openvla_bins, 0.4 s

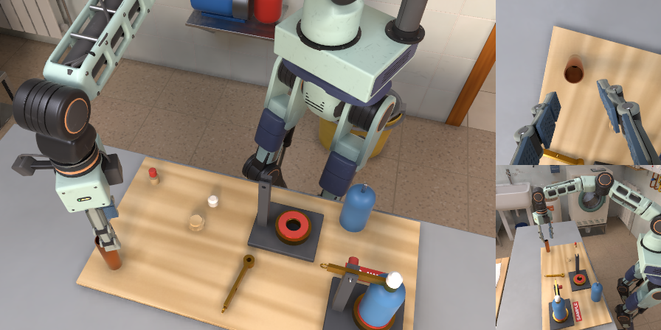R -236 103 774, 0 61 79, -23 -77 59, 52. Camera 1687, 0 -61 -79

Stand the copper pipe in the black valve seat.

111 130 129 128 128 128 97
